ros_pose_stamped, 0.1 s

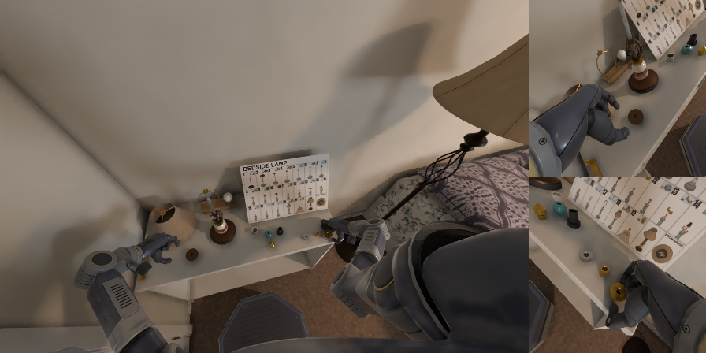R 354 -386 -3, -10 26 -96, 94 34 0, 31, tips 16 15 107, 16 78 108, 7 44 75, -10 40 66, -21 39 60. L 383 271 142, -8 -19 -98, -91 42 0, 26, tips 15 -18 124, 15 -76 126, 6 -44 74, -10 -40 66, -21 -39 60. Base. Camera 107 -18 831, 62 -15 -77, -23 -97 0
right_pose: {position: {x: 0.3543, y: -0.3861, z: -0.0026}, orientation: {x: -0.569, y: -0.810, z: -0.079, w: 0.115}}
right_gripper: {position: 0.0307}
right_thumb: {thumb_x: 0.0164, thumb_y: 0.0153, thumb_z: 0.1072}
right_index: {index_x: 0.0159, index_y: 0.0781, index_z: 0.1075}
right_middle: {middle_x: 0.0066, middle_y: 0.0439, middle_z: 0.0747}
right_ring: {ring_x: -0.0098, ring_y: 0.0401, ring_z: 0.0664}
right_little: {little_x: -0.0214, little_y: 0.0388, little_z: 0.0600}
left_pose: {position: {x: 0.3830, y: 0.2713, z: 0.1421}, orientation: {x: 0.534, y: -0.839, z: 0.057, w: 0.086}}
left_gripper: {position: 0.0264}
left_thumb: {thumb_x: 0.0148, thumb_y: -0.0182, thumb_z: 0.1244}
left_index: {index_x: 0.0151, index_y: -0.0756, index_z: 0.1256}
left_middle: {middle_x: 0.0064, middle_y: -0.0438, middle_z: 0.0740}
left_ring: {ring_x: -0.0096, ring_y: -0.0401, ring_z: 0.0656}
left_little: {little_x: -0.0213, little_y: -0.0393, little_z: 0.0598}
base: {forward: 0.0000, left: 0.0000, turn_left: 0.000}

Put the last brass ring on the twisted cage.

right_pose: {position: {x: 0.3541, y: -0.3856, z: -0.0039}, orientation: {x: -0.568, y: -0.811, z: -0.081, w: 0.115}}
right_gripper: {position: 0.0240}
right_thumb: {thumb_x: 0.0164, thumb_y: 0.0203, thumb_z: 0.1062}
right_index: {index_x: 0.0169, index_y: 0.0730, index_z: 0.1075}
right_middle: {middle_x: 0.0066, middle_y: 0.0439, middle_z: 0.0749}
right_ring: {ring_x: -0.0098, ring_y: 0.0395, ring_z: 0.0659}
right_little: {little_x: -0.0211, little_y: 0.0389, little_z: 0.0602}
left_pose: {position: {x: 0.3833, y: 0.2708, z: 0.1423}, orientation: {x: 0.534, y: -0.839, z: 0.057, w: 0.086}}
left_gripper: {position: 0.0262}
left_thumb: {thumb_x: 0.0150, thumb_y: -0.0179, thumb_z: 0.1244}
left_index: {index_x: 0.0151, index_y: -0.0755, index_z: 0.1256}
left_middle: {middle_x: 0.0065, middle_y: -0.0436, middle_z: 0.0733}
left_ring: {ring_x: -0.0096, ring_y: -0.0401, ring_z: 0.0652}
left_little: {little_x: -0.0211, little_y: -0.0393, little_z: 0.0599}
base: {forward: 0.0002, left: -0.0001, turn_left: 0.000}
